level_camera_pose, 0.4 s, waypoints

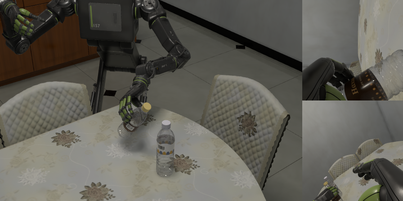R -454 650 1618, 92 35 -17, -14 -12 -98, 96, tips 15 -12 123, 21 106 124, 4 106 125, -13 107 122, -28 104 102. L -58 926 1345, 28 59 -75, 85 21 49, 54, tips 15 -9 125, 21 -77 125, 4 -78 125, -12 -78 121, -28 -75 109. Camera 1079, 0 53 85, 100 -1 0
R387662654592535483486488402096t500500500i500500500m500500500r500500500l500500500 L486732586528559425585521549054t500500500i500500500m500500500r500500500l500500500

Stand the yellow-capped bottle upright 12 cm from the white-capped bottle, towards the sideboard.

R387662655592535483486488402096 L491732582542536416587512548039t500489500i500506500m500503500r500502500
